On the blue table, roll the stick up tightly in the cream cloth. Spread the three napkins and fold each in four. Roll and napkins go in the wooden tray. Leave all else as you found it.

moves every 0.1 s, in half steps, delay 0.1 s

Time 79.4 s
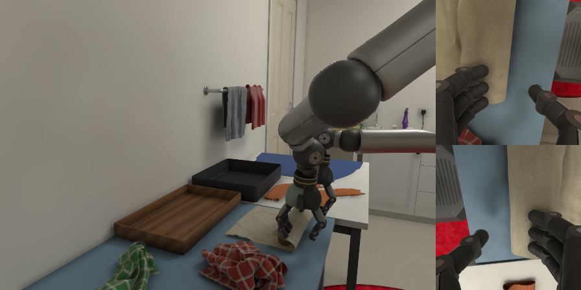C511 R575599485488599491411493544050t500466645i523533647m500533647r477532646e668539461 L554598445500599516589507456049t500535645i523467647m500468646r477467646e545504363

R489504505r500502500 L487502506
R489506505 L487504506
R488508508r500503501 L487506506m500497501
R488508508r500504501 L490508506
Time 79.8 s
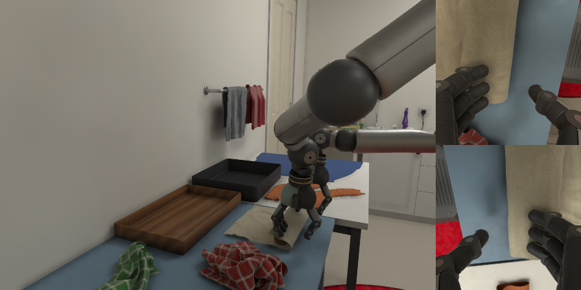C511 R572599486488599491411493544050t500466645i523533647m500533647r477531646e665539462 L551599446500599516589507456048t500535645i523467647m500469646r477467646e544503365

R489508505r500505501 L490508506m500496501
R490506504 L490506506
R492508505499500503500 L492508505501500502500
R492512505502500506500 L492512503502500506500
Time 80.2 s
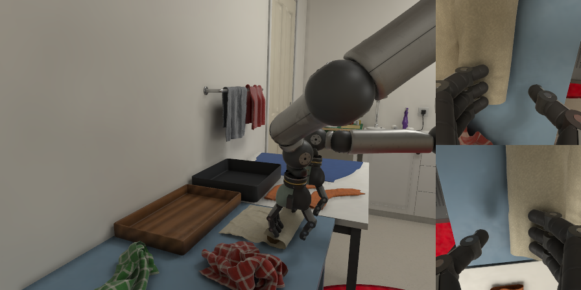C511 R570601488487599491411493544050t500466645i523533647m500533647r477534647e662539462 L548600448499599516589508456050t500535645i523467647m500467646r477467646e544504366

R493516504502500506500 L494518502502500506500
R495518503503500505500 L495522503503500505500
R495518503503500505500r500501501 L495518503503500505500
R498516501502500506500 L498516501502500506500
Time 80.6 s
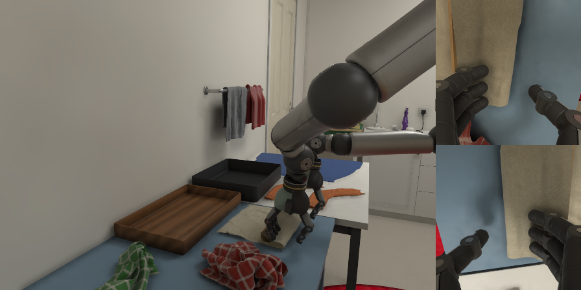C511 R568604489483598493411488544050t500466645i523533647m500533647r477535647e663539463 L546603448495598518589513456051t500535645i523467647m500466647r477467646e545505365

R502510499 L502510499
Rr500499500
hold
Lm500501500
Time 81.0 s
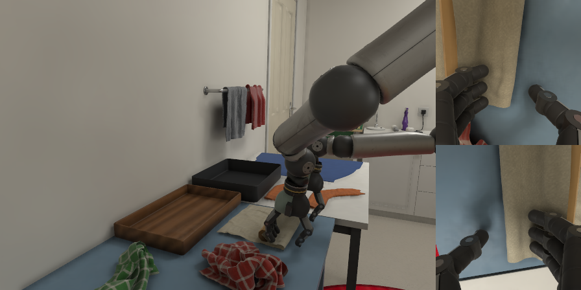C511 R568605488482598493411486544050t500466645i523533647m500533647r477534647e664539462 L546604448493598518589514456051t500535645i523467647m500466647r477467646e546506365

L501500502
R503494501 L503494501
R504484500 L504484500
R502472499500500496500r500499500 L500472500500500496500
R494466502498500494500 L493466504497500492500e483478511
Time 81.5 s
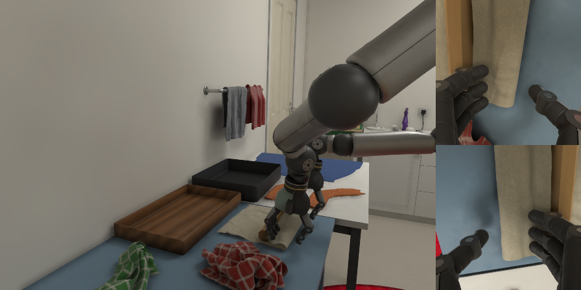C511 R568601488483598493411487544050t500466645i523533647m500533647r477534647e664539463 L546601448495598518589513456051t500535645i523467647m500466647r477467646e545504365

R482468509497500495500 L482468509496500493500
R472476516497500495500 L474476514497500495500
R464484518 L464484518
R461494520 L461492520
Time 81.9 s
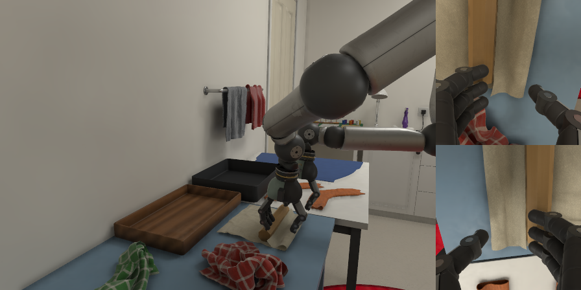C511 R562596491486599491411491544050t500466645i523533647m500533647r477533647e655539465 L540595451499599517589509456051t500535645i523467647m500466647r477467646e542501369

R462502519502500503500 L462500519500500504500
R468508516503500508500 L469510518503500508500
R482518509505500511500 L480520510505500511500
R493524504506500513500 L495526503508500512500
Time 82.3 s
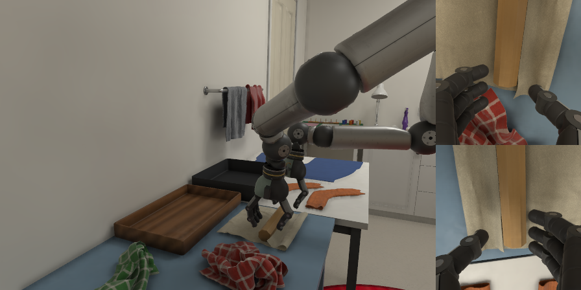C511 R555597495482598493411486544050t500466645i523533647m500533647r477533647e651538467 L533597455494598518589514456051t500535645i523467647m500466647r477467646e542500372

R503528501506500510500 L502528499506500510500
R503528498505500508500 L502528496504500510500
R502526499 L502524499
R500522500 L502522499501500502500
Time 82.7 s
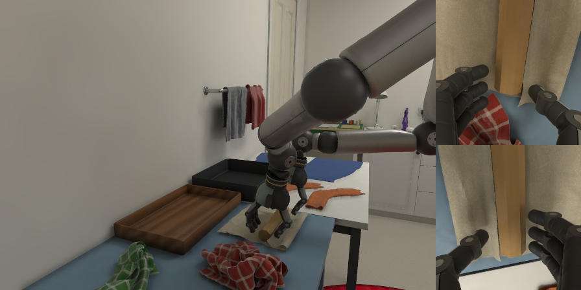C511 R555603495476597497412480543050t500466645i523533647m500533647r477533647e654539467 L533602455488597521588520456051t500535645i523467647m500466647r477467646e544503370

R498514501 L500516500
R500512500 L500512500
Le496494505
hold
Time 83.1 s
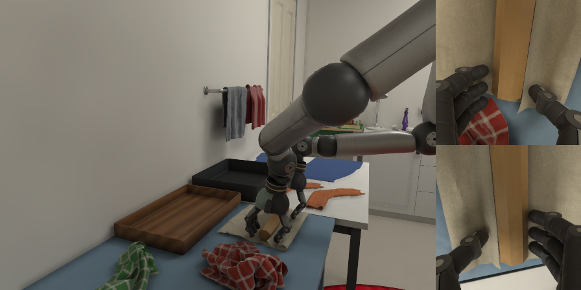C511 R554606495476597497412480543050t500466645i523533647m500533647r477533647e654539468 L533605455488597521588521456051t500535645i523467647m500466647r477467646e544504371

hold
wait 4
R503500498
hold
hold
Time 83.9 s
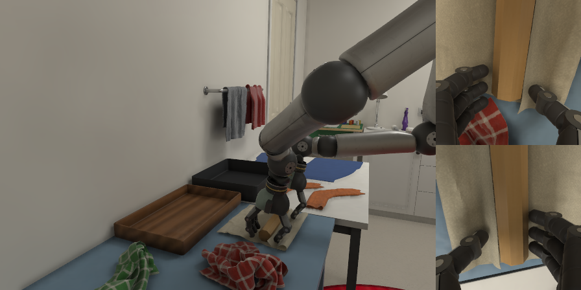C511 R555605495476597497412480543050t500466645i523533647m500533647r477533647e654539467 L533605455488597522588521456051t500535645i523467647m500466647r477467646e544504371

R503502501
hold
Rt500504500i500496500m500496500r500496500 Lt500496500i500504500m500504500r500503500
R500502500t500506500i500499500m500495500r500494500 Lt500495500i500506500m500505500r500505500
Rm500495500 L502502499t500495500m500505500
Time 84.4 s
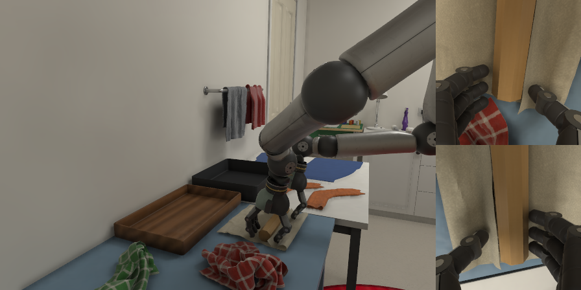C511 R555606495476597497412480543045t500468645i523532647m500531647r477531647e654539468 L533605455488597522588521456046t500533645i523470647m500469647r477469647e544504371

Rt500506500i500501500m500495500r500494500 Lt500495500i500506500m500506500r500505500
Rt500505500m500494500r500495500 Lt500494500i500505500m500506500r500505500
Rt500504499i500498500m500498500r500497499 L501502502t500498500i500501500m500502500r500501500
Rt500512496i500492499m500494498r500493498 Lt500492498i500505499m500504499r500504500
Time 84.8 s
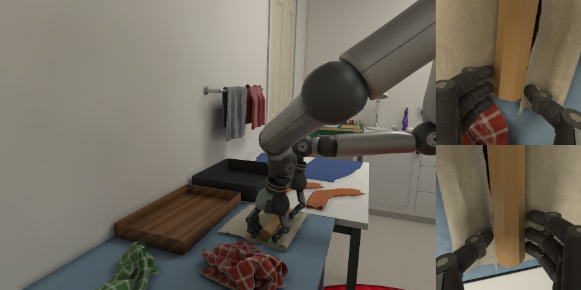C511 R555605495476597497412480543037t500472645i523532647m500527647r477526647e654539468 L533605455488597522588521456036t500528645i523474647m500474647r477474646e544504371

Rt500521493i500487498m500489497r500489497 Lt500485495i500510497m500508497r500507498
Rt500522491i500487497m500488496r500487496 Lt500480494i500512497m500511497r500510498
Rt500519493i500491498m500490497r500489497 Lt500485496i500510498m500509498r500506499
Rt500518494m500490498r500490497
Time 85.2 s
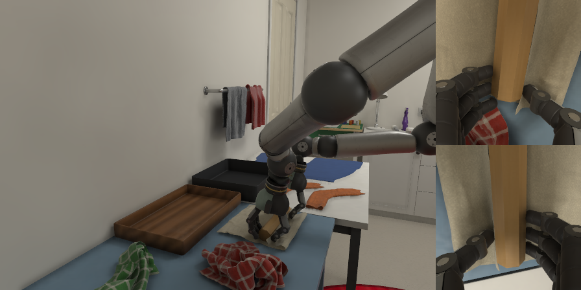C511 R555606495476597497412480543034t500474645i523528646m500526646r477524646e654539468 L533605455488597522588521457034t500526645i523475647m500474647r477482645e544504371

Lt500487496m500509498
L502500499t500489497i500509498m500508498r500499500
Lt500491497i500508498r500498500
Lt500492498m500507499r500497501
Rt500517494i500492498m500491498r500491498 Lt500493499i500507499m500506499
hold
L502500499t500493498
hold
L502500499t500494498m500505499r500499500
Lt500495499i500506499r500498500
hold
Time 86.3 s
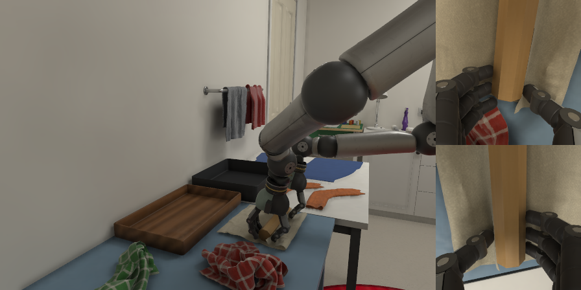C511 R555606495476597497412480543034t500474645i523528646m500526647r477525647e654539468 L533605455488597522588521457035t500527645i523475648m500474647r477478646e544504371

Lr500499500
hold
Re493498485 Lt500494498
hold
R503496498 L503494498
R504488500 L503486498t500493498i500506498
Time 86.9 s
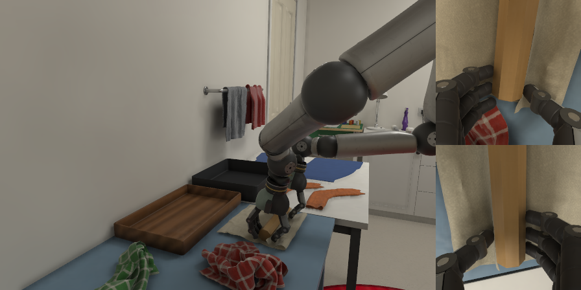C511 R555606495476597497412480543034t500474645i523528646m500526647r477525647e653539465 L533605455488597522588520457035t500527645i523475648m500474647r477478646e544504370

R508478497 L508478497t500492498m500505499r500501500
R514472496498500497500 L513472494498500497500t500491498i500507498m500506499
R521472492496500493500 L521472489496500493500r500502500
R527474487494500490500 L527474487495500489500
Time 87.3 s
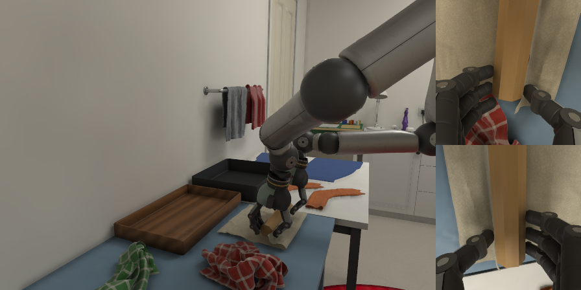C511 R556600494478597496412482543034t500474645i523528646m500526647r477525647e655539465 L535599454490597521588519457035t500527645i523475647m500474647r477478646e543502369

R534480486493500485500 L532480484493500485500
R537488483492500484500 L537488483492500484500t500492498
R539498482490500480500 L539498482490500480500i500506499m500505499r500499500
R539506482489500476500 L540506481488500477500t500493499e499496520
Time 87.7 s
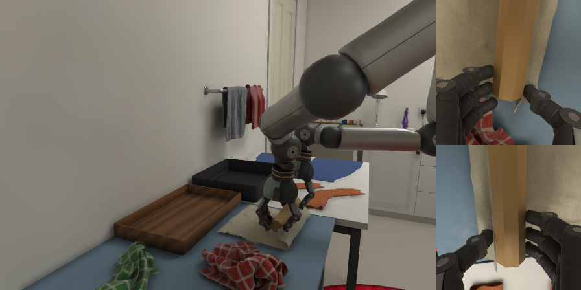C511 R564597490488599490410494544034t500474645i523528646m500526647r477525647e656539464 L542596451501599515590506456035t500527645i523475647m500474647r477480646e543502369

R537514483488500474500 L537514483487502475500t500494499e501496528
R534518486487500473500 L532518484487502473500r500499500e504502533
R531520485486500471500 L531520485486500471500t500495499i500505499m500504499r500499500e506504539
R527520487486500471500 L527522487486500471500e509504547
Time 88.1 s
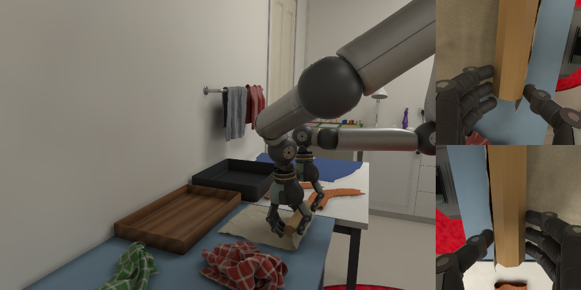C511 R572600486508598481411516544034t500474645i523527646m500526647r477525647e651538465 L550599447520598506588484456035t500527645i523475648m500474647r477479646e544502376

R521520492486500474500 L522520490487500473500t500496499r500499500e507496555
R515516493487500475500t500517495 L516516492487500475500e506488561
R508512495490500480500 L510512496490500480500e506486558
R504510500493500485500 L504510500494500487500e505488549
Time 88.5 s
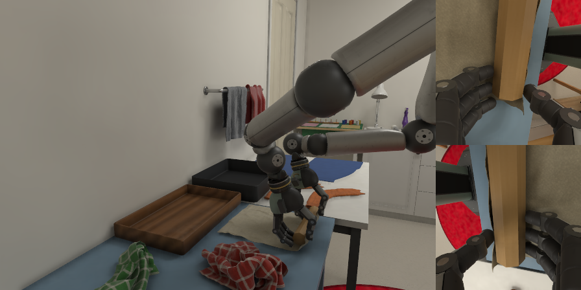C511 R576603484527592471417537541034t500474645i523527646m500526647r477525647e643537468 L554603444539592496583462459035t500527645i523475648m500474647r477478646e546501388

R502506499497500492500 L502504499496500493500t500495499
hold
Rt500516495i500493499 L502500499
hold
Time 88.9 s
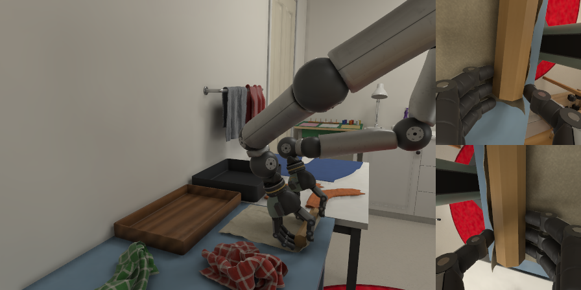C511 R576604484531590469419542540034t500474645i523527646m500526647r477525647e641536469 L555603444544590493581457460035t500527645i523475648m500474647r477478646e546500392

hold
Rt500515495i500494499m500492498r500492498 Li500504499m500503499
R503502501t500507498i500497500m500497499r500497499 L501502502t500499499i500501499m500500499r500496500
Rt500498500i500502500m500503500r500504500 Lt500504499i500495499m500496499r500492500
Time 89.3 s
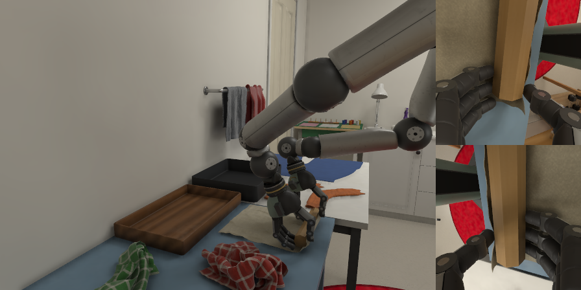C511 R576604484531590469419542540035t500474645i523528646m500526647r477525647e641536469 L554603444544590494581457460036t500527645i523475648m500474647r477477646e546500392

R502502499t500493500i500504500m500506500r500507500 Lt500506500i500493499m500494500r500491501
Rt500492500i500505500m500506500r500507500 Lt500507500i500493499m500494500r500493500
Ri500503500m500504500 Lt500504500i500496500m500496500
Rr500502500
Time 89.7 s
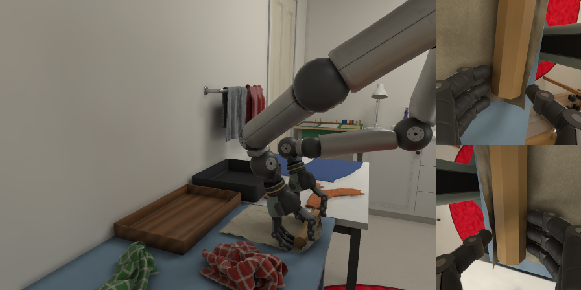C511 R576604484531590469419542540046t500468645i523532647m500532647r477531647e641536469 L554603445544590494581458460047t500533645i523468646m500468647r477468647e546500392

Rt500499500r500502500
L502500499501500502500
R503502501501500502500 L502500499502500503500e490490492
R503502501503500508500r500503500 L502502499504500507500e486488483
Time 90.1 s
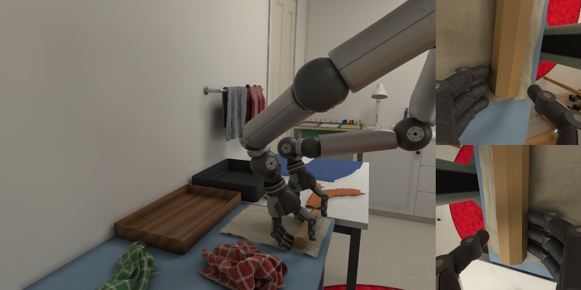C511 R576604484531590469419542540048t500466645i523532647m500532647r477531647e641536469 L554603444543590494582459460048t500533645i523468647m500468646r477468646e546500391

R504502500508500516500 L503502498507500515500
R506502498512500523500 L508504497511500521500
R508502497513500527500r500501500 L509502499514500526500
R506502498513500527500r500499500 L504502500514500529500
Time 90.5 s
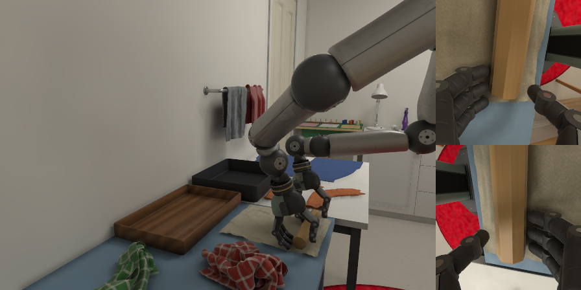C511 R577605484516596477413525543048t500466645i523532647m500532647r477533646e651538465 L555604444529596501587474457048t500533645i523468647m500468646r477468646e543500380

R507504503514500529500 L504502502514500529500
R505506504514500529500 L507504503514500529500
R507504503514500529500 L508504502514500529500
R508504502514500529500 L507504500514500529500
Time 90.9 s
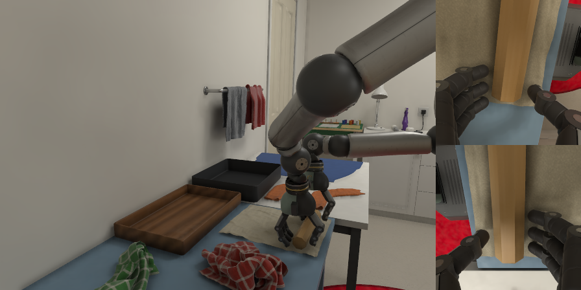C511 R577605485495599487410501544048t500466645i523532647m500532647r477532647e664539460 L555604445507599512590499456048t500533645i523468647m500468646r477468646e543501370

R508504502514500529500e554496473 L507504500514500529500
R507504500513500527500 L507502500516500528500
R503502498512500523500 L504502500513502525500
R502502499509500518500 L502504499509500518500
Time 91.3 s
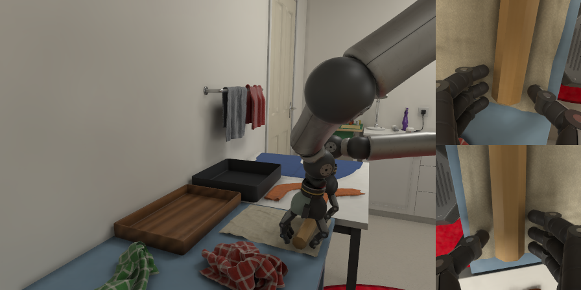C511 R578605485475597497412479543048t500466645i523532647m500532647r477532647e676538455 L556604445487597522587522456048t500533645i523468647m500468646r477468646e544503363

R503502501505500511500 L503504501504500510500
hold
hold
hold
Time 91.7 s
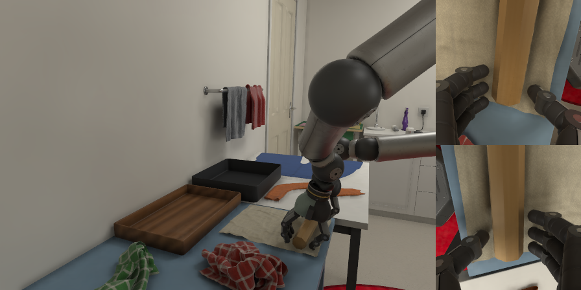C511 R578605485471596499413474542048t500466645i523532647m500532647r477532647e678537453 L556605446483596524586526457048t500533645i523468647m500468646r477468646e544504362

hold
Rt500501500i500499500m500499500r500499500 Lt500499500i500501500m500501500r500501500
Rt500504500i500496500m500496500r500496500 Lt500495500i500505500m500504500r500504500
R500504500t500505500i500495500m500495500r500495500 L500502500m500505500r500505500
Rt500505500i500495500m500495500r500495500 Lt500495500i500505500m500505500
Rt500505500i500495500m500495500r500495500 Lt500495500i500505500m500505500r500505500
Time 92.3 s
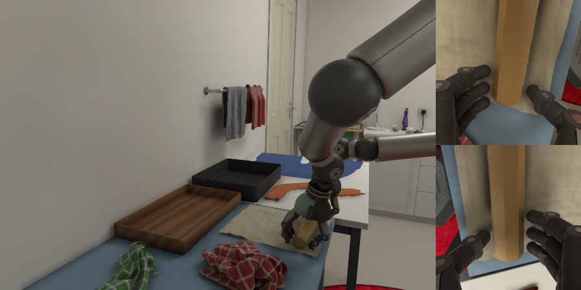C511 R578606485471596499413474542042t500469645i523529647m500529647r477529647e678537453 L556605446483596524586526457041t500530645i523472647m500471646r477471646e544504362

Rt500502500i500499500m500499500r500499500 Lt500496500i500504500m500505500r500504500
Rt500509498i500495499m500496499r500496499 Lt500495499m500502500r500502500
Rt500520493i500489497m500490497r500490497 Lt500486496i500507498m500507499r500506499
Rt500527489i500485496m500486496r500486496 Lt500478492i500512496m500511497r500510497
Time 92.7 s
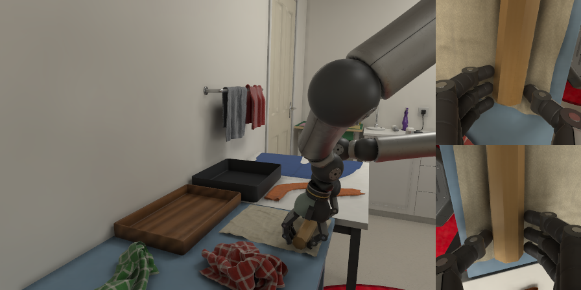C511 R578606485471596499413474542035t500473645i523527647m500526646r477525646e678537453 L556605446483596524587526457036t500527645i523475647m500474647r477475646e544504362

Rt500524490r500489497 Lt500480493i500511497r500509498
R503500501t500522492i500487497m500488497 Lt500484495i500510498m500510498r500505499
Rt500520493m500489498r500491498 Lt500487496i500509498m500509498r500500501
Rt500519493i500488497r500492498 Lt500490497i500508498m500508498r500498501
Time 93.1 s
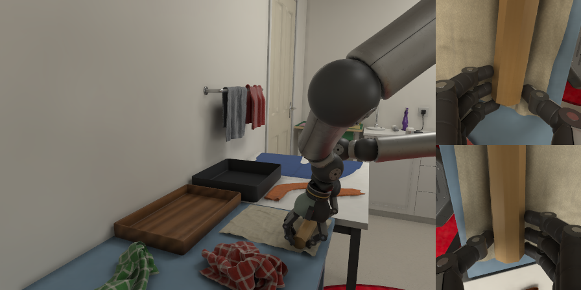C511 R578606485471596499413474543032t500475644i523527646m500525646r477523646e678537453 L556605446483596524587526457033t500524644i523474647m500473647r477483645e544504362

Rt500518494m500490498 L502500499t500492498i500507499m500507499r500496501
R502498499i500489497 L502496499t500494499i500506499m500506499
R502492499t500517494r500493498 L500492500t500494499m500505499r500497501
R498488501i500489498m500491498 L497488502t500495499i500505499r500497501
R493488504t500517495 L490486504t500495499
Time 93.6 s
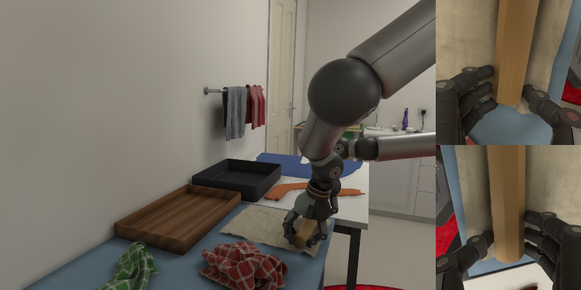C511 R578604485471596499413474543033t500475644i523527646m500525646r477523646e678537453 L556604446483596524587526457034t500525645i523474647m500474647r477480646e544503362

R483490506 L483488506t500496499m500504499
R473494510 L475494509i500504499
R470498512t500516495i500490498m500492498r500494499 L471500511r500499500
R470502512t500515495i500491498 L470504512t500496499
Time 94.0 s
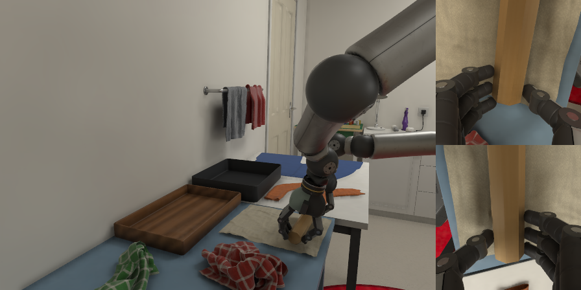C511 R573602487471596499413474543033t500474645i523527647m500525646r477523646e673538456 L551601447483596524587526457034t500526645i523475647m500474647r477478646e543502363

R473508510 L471508511
R477512508t500514496m500493498r500495499 L477512508t500495499
R484514505i500492498 L484512505
R492512503t500513496 L490512504
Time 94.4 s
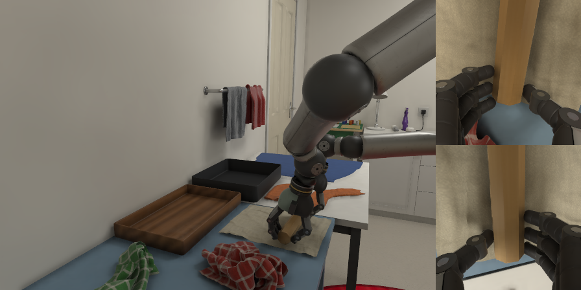C511 R567604489471596499413474543033t500474645i523527647m500525646r477523646e667539457 L545603449483596523587526457034t500526645i523475647m500474647r477477646e543502365

R497506502
Rm500494498
hold
hold
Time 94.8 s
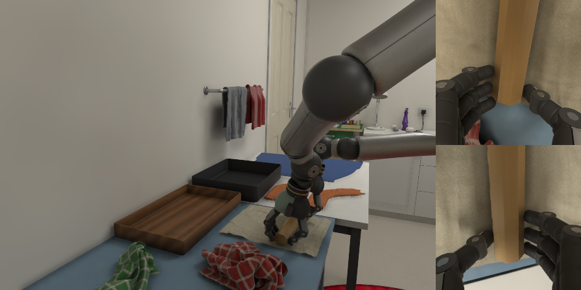C511 R566605490471596499413474543033t500474645i523527647m500525646r477523646e667539458 L544604450483596524587526457034t500526645i523475647m500474647r477477646e543502365

Rt500508498i500495499m500496499r500497499 Lt500497499i500503500m500502500
Rt500501500i500499500m500499500r500499500 Lt500499500i500501500m500501500
R502498499t500499500i500501500m500501500r500501500 Lt500501500i500499500m500499500
R502494499 L503494501r500499500
R502482499500502496500t500500499i500501500m500501500r500502500 L503482501499500498500t500501500i500499500m500499500r500498500e490486506
R503470498501502490500t500499500i500502500m500502500 L503470501494500494500t500502500i500498500m500498500r500497500
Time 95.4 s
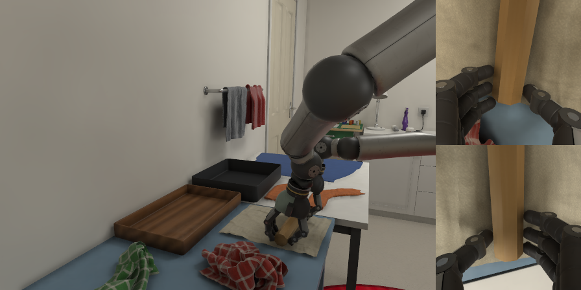C511 R566604490471596499413474543036t500472645i523527647m500526646r477525646e667539459 L544603450483596523587526457037t500527645i523474647m500473647r477477646e542501365

R507460500501502487500t500496500i500505500m500504500r500504500 L505460497488502493500t500505500i500496500m500496500r500495500
R515460502499504484500t500495500i500503500m500504500r500505500 L512460490485502491500t500506500i500495500m500495500r500494501
R530472495499506479500 L525472479484502489500m500498499r500495500
R548486486499506477500r500503500 L538486471482504487500
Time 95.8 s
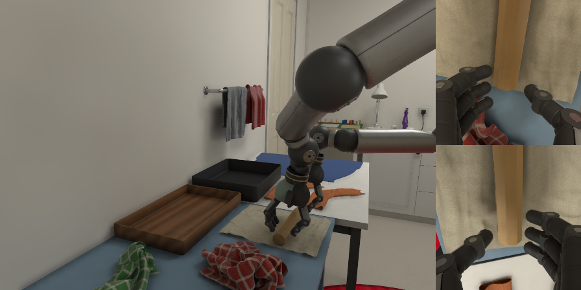C511 R568596489482598500412484545042t500469645i523531647m500530646r477529646e667540469 L546595448489598515587517454044t500531645i523470647m500469647r477472647e540498368

R558500479500504478500m500501500 L545500466482504487500t500501500r500498500
R561514477500504481500 L548512467484502489500
R549528480500504486500 L542526476486502493500e507508522
R534534486499502491500 L531534485490502495500e508510521
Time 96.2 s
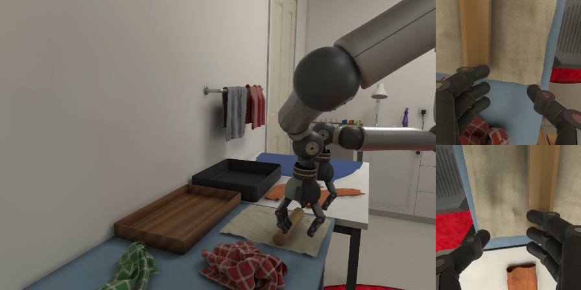C511 R581597485497600500413497549045t500468645i523531647m500531646r477530646e672540475 L555596441498600503587503451045t500533645i523469647m500469646r477469647e541499372

R516524492500500496500 L515524493e506506510
L505510497
hold
hold
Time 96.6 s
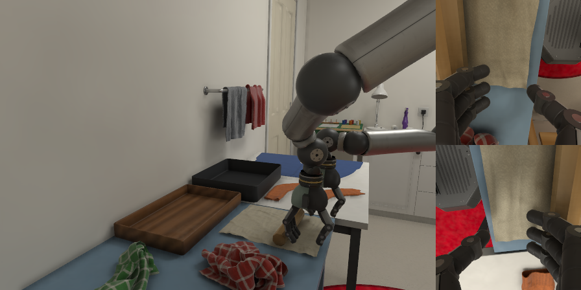C511 R584600484500600500413500549045t500468645i523531647m500531646r477530646e673540474 L558600439500600500587500450045t500533645i523469647m500469646r477469647e542500373

R504512500t500501500i500498500m500499500r500499500 L504510500t500497500i500503500m500501501r500502500
R506522498t500505500i500495500m500495500r500496500 L506520498t500494500i500506500m500504501r500505500
R503524498 L503524498
R501522497i500495500m500495500r500496500 L502524499t500494500i500506500m500506500r500505500
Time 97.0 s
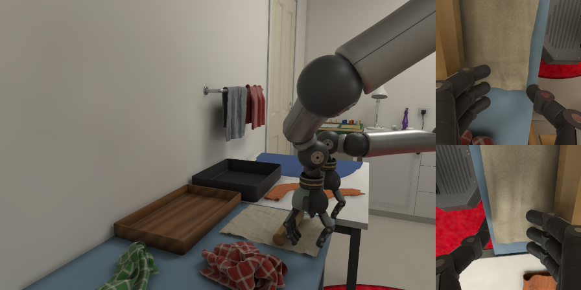C511 R584603484500600500413500549041t500469645i523528647m500529646r477529646e673540473 L559602439500600500587500450041t500530645i523472647m500471647r477472647e543502373

R502520499t500505500i500496500m500495500r500496500 L502522499t500496499i500503499m500502499r500502500
R502518499t500502500i500498500m500499500r500499500 L502518499t500489497i500506498m500506498r500506499
R502516499t500511497i500494498m500495499r500495499 L502514499t500498500i500502500m500503500r500502500
R500512500t500502500i500499500m500499500r500498500 L502512499t500494498i500503499m500503499r500503499
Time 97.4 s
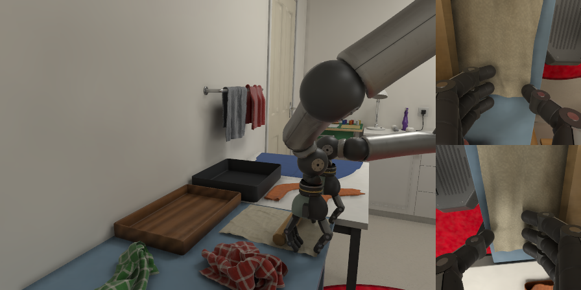C511 R584607483500600500413500549033t500474645i523524647m500524646r477525646e673540471 L559607439500600500587500450029t500523644i523477646m500476646r477477646e545503374

R501506502t500506498i500496499m500497499r500497499 Lt500503501i500499501m500500501r500500501
Rt500506499i500496500m500496500r500497500
hold
Rt500504500 Lt500503501
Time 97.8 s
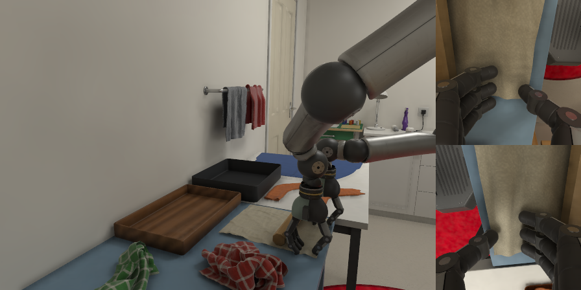C511 R584608484500600500413500549022t500480643i523520646m500521646r477522645e672540471 L558607439500600500587500450027t500523644i523478646m500477646r477477647e545504374

Rt500501500 Lr500500499
Rt500499501 Lt500503500i500498500
R502504499t500501500i500497500m500498500r500498500 Lt500498500i500503500m500503500r500504499
R500504500502500503500t500505499i500496499m500496499r500496500 L500504500502500503500t500496500i500505500m500505500r500504500
R500504500503500505500t500506498i500495499m500496499r500495499 L498504501503500505500
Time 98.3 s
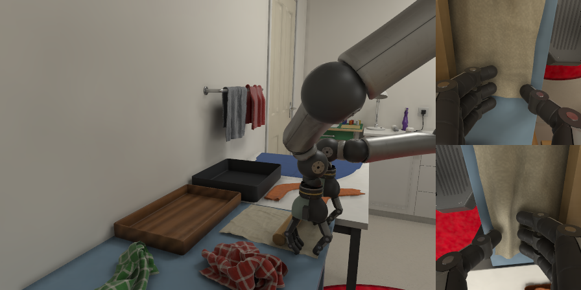C511 R584608484499600501413499549018t500483643i523518646m500518646r477520645e673540472 L558607439499600500587501450027t500523644i523479646m500479647r477479646e545504373

R500504500t500506498i500496499m500496499 L498504501i500505500m500505500r500504500
R498504501t500505499i500496500m500496500r500496500 L497506502t500496500i500505500m500505500r500504500
R497502502i500497500 L495506503501500502500i500505500m500505500r500504500
R497502502t500503500i500497500r500497500 L494506502t500497501i500505500m500505500r500504501
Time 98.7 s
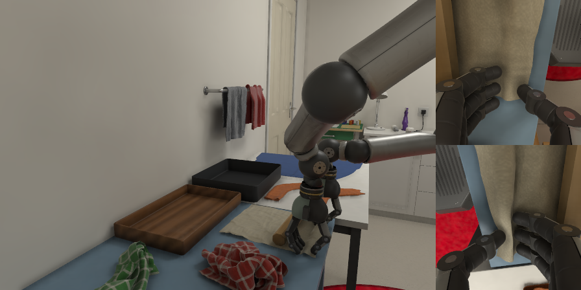C511 R583608484497600502413497549007t500489642i523513645m500514645r477515645e673540472 L558607440498600501587503450017t500519644i523485647m500484647r477484646e545504373

R497502502t500503500i500497500m500497500r500497500 L496504500t500497501i500505500m500505500r500504500
R497502502i500497500 L496504500t500497501i500505500m500505500r500505500
R495502503t500503500m500497500r500498500 L496506500t500496501i500505500m500505500r500506500
Rt500503499i500497500r500498500 L494506502t500496500i500505500m500505500
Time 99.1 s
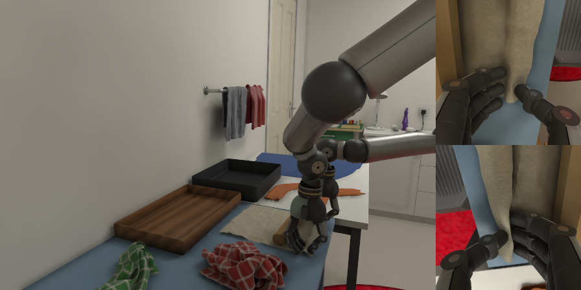C511 R582608484497600502413497549001t500491642i523510645m500510645r477512645e672540472 L557607440498600502587503450008t500516645i523490647m500490647r477488647e545504373

R497502502t500503499m500498500r500498500 L494506502t500496500i500505500m500505500r500505500
R497502502t500503499i500498500m500498500r500498500 L497506502t500496500i500505500m500505500r500506500
Ri500498500m500497500r500498500 Lt500496501i500505500m500506500r500506500
Rt500504499 Lt500496501i500505500m500506500r500506500
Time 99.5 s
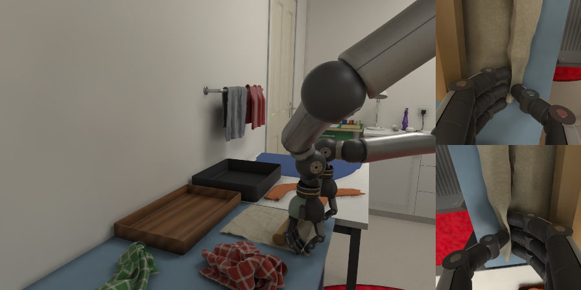C511 R581608485497600502413497549000t500492642i523507645m500510645r477510645e671540472 L556607441497600502587503450000t500512645i523495647m500495647r477494647e545503374

Rr500498500 Lt500499499i500501499m500502499r500501499
Ri500499500m500497499 Lt500493497i500504498m500506497r500504498
Ri500499500m500496499 Lt500489495i500506497m500509496r500505497
R500496500t500505499i500498500r500499500 L500500500t500487495r500506498
